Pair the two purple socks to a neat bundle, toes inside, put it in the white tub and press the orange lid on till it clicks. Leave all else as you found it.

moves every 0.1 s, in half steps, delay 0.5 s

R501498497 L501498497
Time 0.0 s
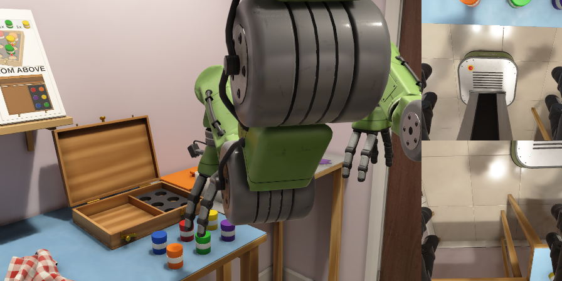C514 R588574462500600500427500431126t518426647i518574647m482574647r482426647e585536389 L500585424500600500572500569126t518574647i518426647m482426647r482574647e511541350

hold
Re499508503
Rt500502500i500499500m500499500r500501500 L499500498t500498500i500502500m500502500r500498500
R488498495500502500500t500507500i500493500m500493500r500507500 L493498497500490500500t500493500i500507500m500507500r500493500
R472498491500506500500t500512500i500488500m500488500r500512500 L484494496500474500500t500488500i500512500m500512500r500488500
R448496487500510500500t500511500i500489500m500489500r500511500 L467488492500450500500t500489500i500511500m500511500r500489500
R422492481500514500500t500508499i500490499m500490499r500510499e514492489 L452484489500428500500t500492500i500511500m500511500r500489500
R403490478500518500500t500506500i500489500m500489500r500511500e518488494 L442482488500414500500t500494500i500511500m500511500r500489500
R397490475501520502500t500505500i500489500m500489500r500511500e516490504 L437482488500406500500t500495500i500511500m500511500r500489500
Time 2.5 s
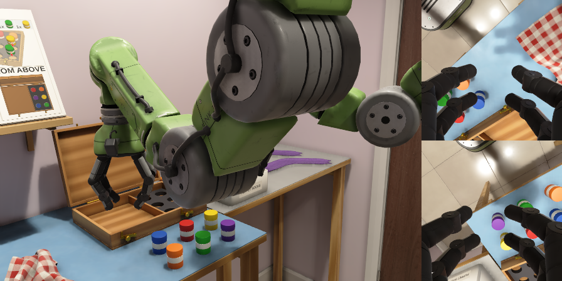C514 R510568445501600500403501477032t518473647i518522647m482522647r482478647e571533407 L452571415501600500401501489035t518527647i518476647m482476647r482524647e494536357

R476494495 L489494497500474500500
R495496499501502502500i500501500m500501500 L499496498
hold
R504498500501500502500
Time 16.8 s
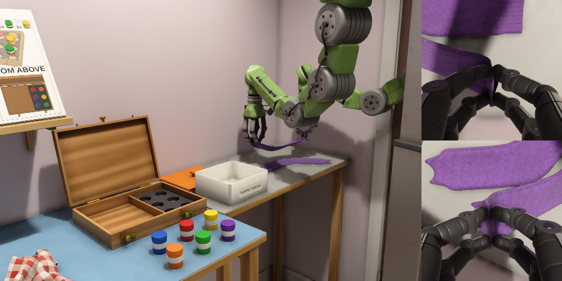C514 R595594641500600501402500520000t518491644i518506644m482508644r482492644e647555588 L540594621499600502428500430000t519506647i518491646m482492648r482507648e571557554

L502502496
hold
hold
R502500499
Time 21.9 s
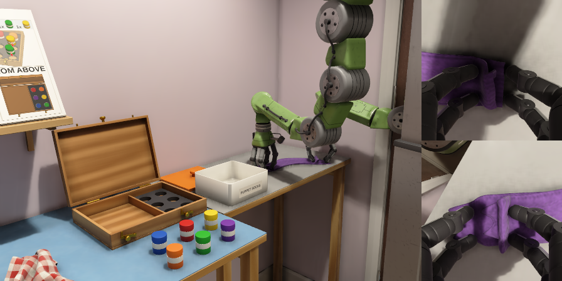C514 R607617625494600501402494517036t519474646i518526646m482526646r482475646e664567571 L546618602504600504431505428028t519522646i518478646m482478646r482522646e579567532

R497506499t500505500i500495500m500495500r500504501 L503504501t500495500r500496500
R497506499t500505500i500495500m500495500r500504500 L503504501t500495500i500503501m500503501r500496500
R497506499t500504500i500495500m500495500r500504500 Lt500495500i500503501m500503501r500496500
R499506498t500505500i500495500m500495500r500504500 L502504499t500495500i500504501m500503501r500495500
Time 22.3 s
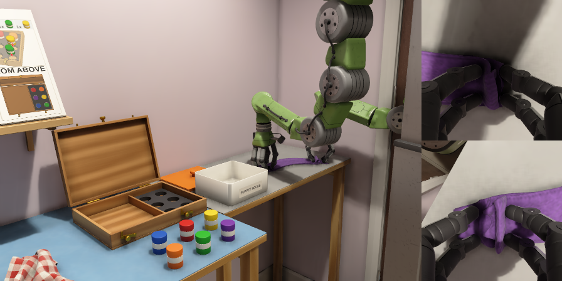C514 R605617625493600501402493517026t519480646i518522647m482521647r482479646e664567571 L547618603504600504431506428017t519515646i518482646m482482646r482518646e579567533

R499506498t500504500i500495500m500495500r500504500 L502506499t500495500i500504500m500504500r500495500
R496506498t500504500i500495500m500494500r500504500 L503506501t500495500i500505500m500505500r500495500
R496506498500500500500t500505500i500495500m500494500r500504501 Lt500494500i500505500m500505500r500495500
R497506499t500505500i500495500m500494500r500504501 L502506499t500498499i500503500m500505500r500495500
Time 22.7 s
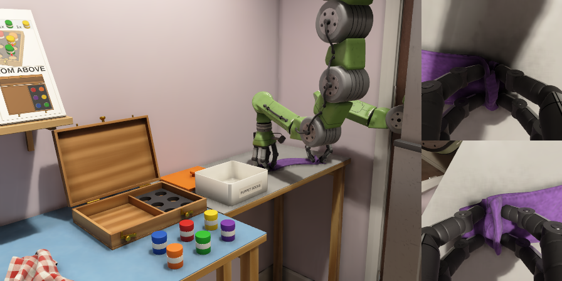C514 R604617625493600501402493517015t519486646i518517647m482516647r482484646e663567572 L547618603504600504431506428008t519509647i518485646m482485646r482513646e579567533

R499506498t500505500i500495500m500494500r500505500 L504506500i500500499m500505500r500494500
R499508498t500501499i500494499m500494499r500506499 Lm500506499r500493499
R499508498i500498499m500493499r500507499 Lm500504500r500492499
R499506498t500504499i500497499m500496499r500503499 L502508499t500488494i500516494m500515493r500483491
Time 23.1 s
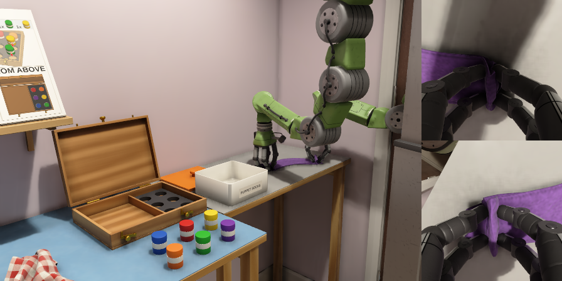C514 R603617626493600501402493517006t519490647i518512647m482511647r482488646e662567572 L548617604504600504431506428003t519506648i518487647m482488647r482509647e579567533

R498494497499498498500t500514494i500483492m500483491r500517491 Lt500479488i500529485m500528483r500470481
R492478498499494498500t500524488i500470483m500470481r500531482 Lt500472482i500538476m500538473r500461470
R477456500499488498500t500529482i500461473m500461472r500539473 Lm500538475r500462472
R461442497499480498500i500461474m500462473
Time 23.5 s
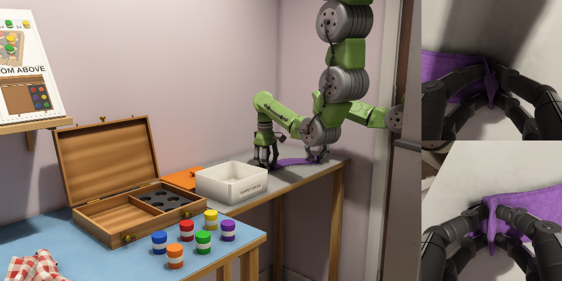C514 R602617626493600501402492516004t519490648i518510648m482508648r482490648e662567572 L548617604503600504431505428004t519506647i518486647m482490647r482507648e579567534

R447448497500472496500
R435460497500468496500r500538474
R428476496500464496500
R426492497500462496500
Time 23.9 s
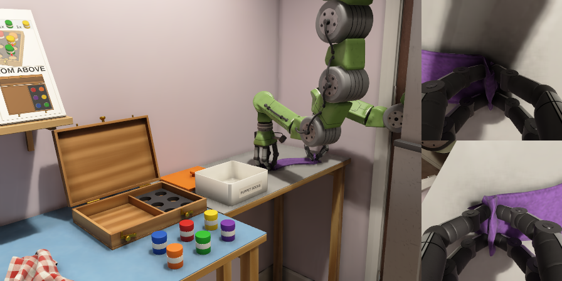C514 R601614626493600501401493514002t519493647i518510647m482508647r482491647e661566573 L548617604503600504431505428001t519504646i518488646m482490646r482506647e579567534

R433516498502464496500
R445534498502470496500
R463540496502480499500
R480536498501490502500
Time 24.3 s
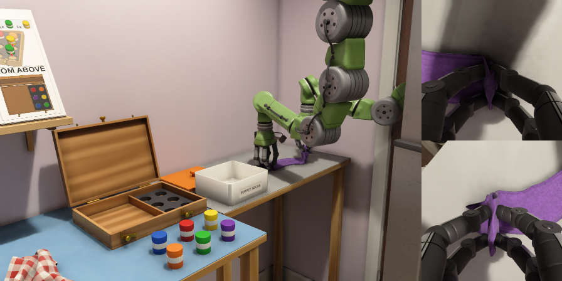C514 R589605625496600500400496493001t519493647i518510647m482507647r482491647e652561578 L548617604503600504431505428001t519504646i518488646m482490646r482506647e579567534

R495522499501496502500
hold
hold
hold
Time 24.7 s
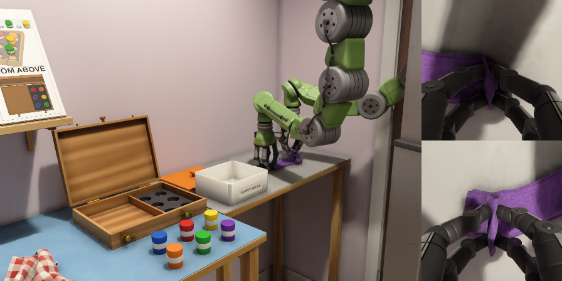C514 R576609625501600500405501469001t519493647i518510647m482507647r482491647e640556582 L548617604503600504431505428001t519504646i518488646m482490646r482506647e580567534

hold
R495498499t499523486i500465478m500466477r500534478
R488498495t499509494i500482490m500484490r500517490
R484494493t499492499i500503498m500506498r500496498
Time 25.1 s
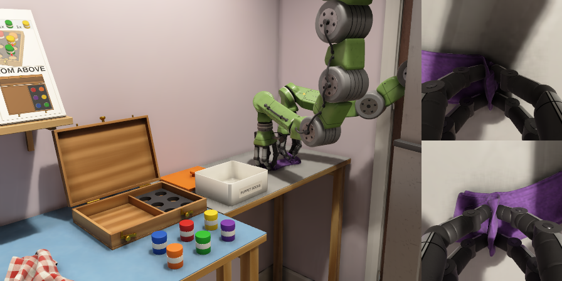C514 R574613624500600500406500466001t519493647i518510647m482507647r482491647e639556582 L548617604503600504431505428001t519504646i518488646m482490646r482506647e580567533

R487490494t499486500i500512500m500514500r500488500
R492476495t500486501i500514501m500516501r500485501
R502464496i500511501m500512501r500489501
R526454494t500498500i500504500m500504500r500496500
R551452488
